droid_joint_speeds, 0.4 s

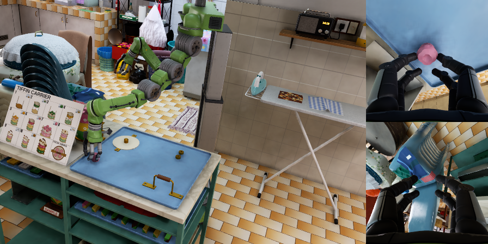R joints 9 13 -14 137 131 132 4, 517 -265 992, 51 -9 -85, -39 86 -33, 35, tips 18 -26 147, 18 25 146, -18 25 146, -18 -26 146. L joints 45 41 7 45 149 103 46, 509 612 856, 10 6 -99, -55 84 0, 37, tips 18 26 146, 18 -27 146, -18 -19 145, -18 19 145. Torso joints 757. Base. Camera 183 1927 1761, -6 -89 -46, -99 1 11

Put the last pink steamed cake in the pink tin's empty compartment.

[0.00, 0.00, 0.00, 0.00, 0.00, 0.00, 0.00, 0.72, 0.000, 0.000, 0.000, 0.000, 0.000, 0.000, 0.000, 0.000, 0.000, 0.000, 0.000, 0.000, 0.00, -0.03, 0.05, 0.04, -0.04, 0.08, -0.04, 0.84, 0.000, -0.003, 0.001, 0.000, 0.002, 0.000, 0.000, 0.004, 0.000, 0.000, -0.004, 0.000, 0.000, 0.000, 0.000, 0.000]
